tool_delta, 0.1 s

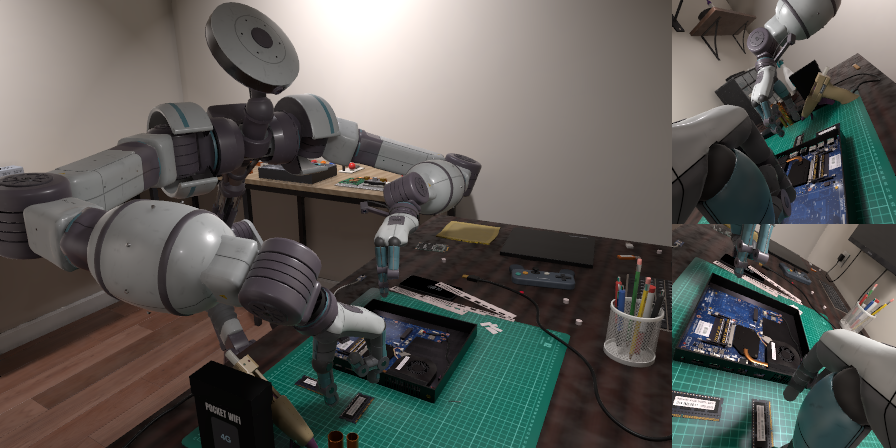R 13 460 620, 2 100 4, 81 -4 58, 37, tips 21 18 153, 21 97 155, 9 54 92. L 92 441 905, -9 91 -40, 20 41 89, 0, tips 29 -55 100, 26 -59 153, 8 -54 93. Base. Camera 1273, -1 31 95, 100 3 0

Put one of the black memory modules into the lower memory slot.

R499498501500501482501t500499500i500502500m500501501 L500500500t500500499i500501500m500500501 B500500500
